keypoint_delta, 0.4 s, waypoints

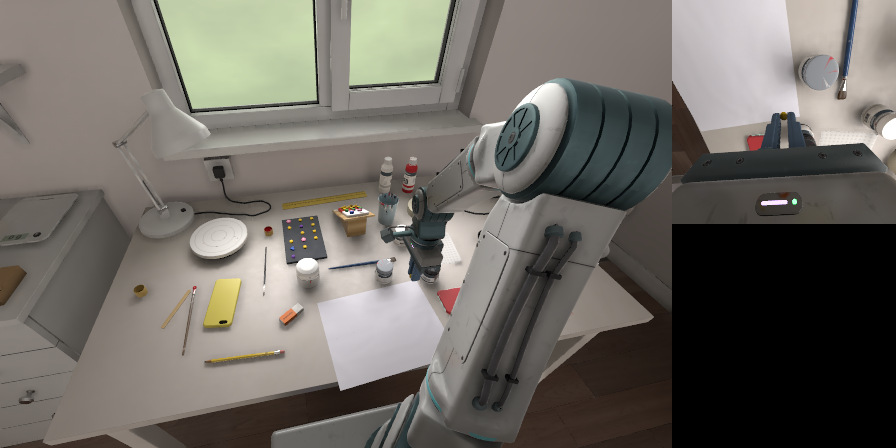R 197 599 472, 0 100 0, -19 0 98, 9. Base. Head -11 42. Camera 1421, 0 67 74, 100 0 0

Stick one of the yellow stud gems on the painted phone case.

R579526459500501505501501496 B499500500
